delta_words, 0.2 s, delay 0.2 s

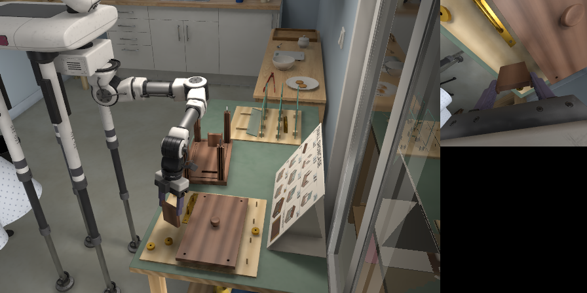R -179 853 937, -11 98 -14, 80 0 -60, 67. Base. Camera 965, -1 55 84, 100 1 0

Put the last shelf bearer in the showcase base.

R right 25 up 64 away 63 ccw 6 close 10 B500500500
